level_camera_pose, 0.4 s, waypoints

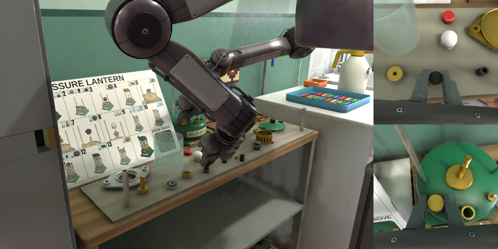R -11 342 1029, -35 81 47, 80 -1 60, 25. L 60 388 785, -32 81 49, 84 0 54, 20. Base. Camera 433, 0 33 94, 100 0 0
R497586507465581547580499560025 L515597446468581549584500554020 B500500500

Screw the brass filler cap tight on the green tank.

R497586507497581559600500506040 L515597446468581549584500554015
